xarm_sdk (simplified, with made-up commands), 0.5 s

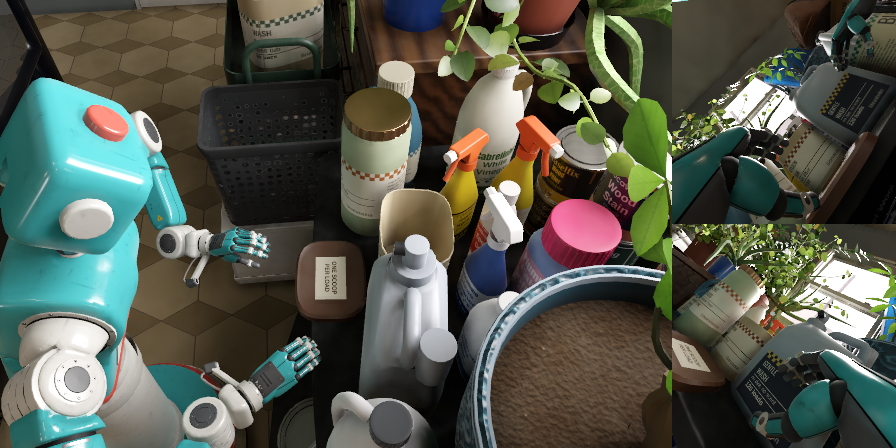R 356 -58 641, 54 54 -64, 62 26 74, 41, tips 10 5 82, 14 56 82, 2 56 82, -8 56 80, -18 58 72. L 296 144 603, 88 -26 -40, -35 22 -91, 47, tips 9 -2 82, 14 -60 83, 2 -59 83, -8 -60 80, -18 -60 72. Camera 381 -404 1394, 6 61 -79, 100 -10 0
right.set_servo_cartesian([356.2, -58.2, 641.0, 131.0, -11.4, 125.1])
right.set_gripper_position(546)
right.move_thumb(9.7, 5.4, 82.4)
right.move_index(14.4, 56.3, 82.3)
right.move_middle(2.5, 55.8, 82.4)
right.move_ring(-8.2, 56.2, 80.2)
right.move_little(-18.0, 57.9, 72.0)
left.set_servo_cartesian([295.8, 144.3, 602.7, -114.0, 6.1, -109.0])
left.set_gripper_position(636)
left.move_thumb(9.4, -2.1, 82.2)
left.move_index(13.8, -59.6, 83.2)
left.move_middle(2.3, -59.3, 83.1)
left.move_ring(-8.2, -59.7, 80.2)
left.move_little(-17.8, -60.5, 71.5)

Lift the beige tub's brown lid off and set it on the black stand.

finish()
